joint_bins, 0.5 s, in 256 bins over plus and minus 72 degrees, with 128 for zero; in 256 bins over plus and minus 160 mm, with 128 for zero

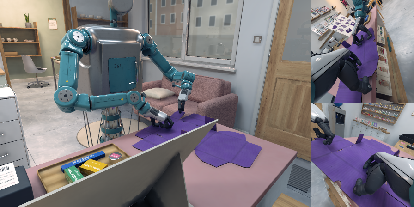R joints 36 31 -61 106 21 -49 60, 452 -20 801, -4 43 -90, 97 23 6, 24, tips 17 20 106, 17 74 108, 6 43 74. L joints 25 41 -32 109 64 -63 -30, 433 165 826, 4 -7 -100, -44 89 -8, 27, tips 16 -17 107, 17 -74 108, 6 -44 74. Torso joints 306. Base. Camera 1011 -741 1223, -62 72 -31, 76 65 2

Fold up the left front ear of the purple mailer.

128 128 128 128 128 128 128 66 128 128 128 128 128 128 128 128 128 129 121 130 135 115 122 160 50 129 126 127 128 128 128 128 128 128 128 128 128 128
